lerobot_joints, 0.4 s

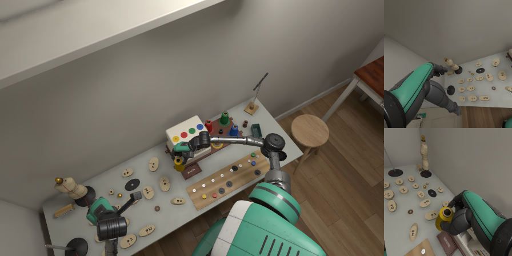R joints 56 61 -49 111 75 -58 38, 510 -159 282, -9 40 -91, 98 21 0, 22, tips 15 21 124, 15 70 125, 6 45 63, -10 42 56, -22 42 51. L joints 110 43 -50 94 75 -115 42, 463 206 617, 0 0 -100, -100 0 0, 96, tips 15 12 123, 21 -106 124, 4 -106 125, -13 -107 122, -28 -104 102. Torso joints 297. Base. Camera 122 142 1507, 32 -35 -88, -78 -63 -4
{"right_j1.pos": 56.0, "right_j2.pos": 61.2, "right_j3.pos": -49.2, "right_j4.pos": 110.8, "right_j5.pos": 75.2, "right_j6.pos": -58.5, "right_j7.pos": 38.0, "right_grip.pos": 23, "right_thumb_x.pos": 14.9, "right_thumb_y.pos": 20.6, "right_thumb_z.pos": 123.9, "right_index_x.pos": 14.7, "right_index_y.pos": 70.3, "right_index_z.pos": 125.1, "right_middle_x.pos": 6.3, "right_middle_y.pos": 45.3, "right_middle_z.pos": 62.8, "right_ring_x.pos": -10.0, "right_ring_y.pos": 42.1, "right_ring_z.pos": 56.2, "right_little_x.pos": -21.9, "right_little_y.pos": 42.1, "right_little_z.pos": 50.8, "left_j1.pos": 110.4, "left_j2.pos": 42.6, "left_j3.pos": -50.3, "left_j4.pos": 93.8, "left_j5.pos": 75.0, "left_j6.pos": -115.4, "left_j7.pos": 42.5, "left_grip.pos": 100, "left_thumb_x.pos": 15.0, "left_thumb_y.pos": 12.0, "left_thumb_z.pos": 123.1, "left_index_x.pos": 21.1, "left_index_y.pos": -105.7, "left_index_z.pos": 124.2, "left_middle_x.pos": 4.0, "left_middle_y.pos": -106.2, "left_middle_z.pos": 125.3, "left_ring_x.pos": -12.5, "left_ring_y.pos": -106.9, "left_ring_z.pos": 121.5, "left_little_x.pos": -28.1, "left_little_y.pos": -104.4, "left_little_z.pos": 102.2, "t1.pos": 297.4, "forward.pos": 0.0, "left.pos": 0.0, "turn_left.pos": 0.0}

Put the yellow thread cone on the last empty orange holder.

{"right_j1.pos": 55.7, "right_j2.pos": 61.8, "right_j3.pos": -49.0, "right_j4.pos": 111.0, "right_j5.pos": 75.7, "right_j6.pos": -58.1, "right_j7.pos": 37.6, "right_grip.pos": 7, "right_thumb_x.pos": 16.8, "right_thumb_y.pos": 40.9, "right_thumb_z.pos": 119.0, "right_index_x.pos": 18.1, "right_index_y.pos": 50.9, "right_index_z.pos": 119.9, "right_middle_x.pos": 6.4, "right_middle_y.pos": 44.6, "right_middle_z.pos": 62.5, "right_ring_x.pos": -10.5, "right_ring_y.pos": 41.6, "right_ring_z.pos": 56.8, "right_little_x.pos": -21.6, "right_little_y.pos": 42.1, "right_little_z.pos": 50.6, "left_j1.pos": 110.6, "left_j2.pos": 42.1, "left_j3.pos": -50.4, "left_j4.pos": 93.9, "left_j5.pos": 75.0, "left_j6.pos": -115.7, "left_j7.pos": 43.0, "left_grip.pos": 100, "left_thumb_x.pos": 15.0, "left_thumb_y.pos": 12.0, "left_thumb_z.pos": 123.1, "left_index_x.pos": 21.1, "left_index_y.pos": -105.7, "left_index_z.pos": 124.2, "left_middle_x.pos": 4.0, "left_middle_y.pos": -106.2, "left_middle_z.pos": 125.3, "left_ring_x.pos": -12.5, "left_ring_y.pos": -106.9, "left_ring_z.pos": 121.5, "left_little_x.pos": -28.1, "left_little_y.pos": -104.4, "left_little_z.pos": 102.2, "t1.pos": 297.4, "forward.pos": -11.8, "left.pos": -28.5, "turn_left.pos": 0.1}
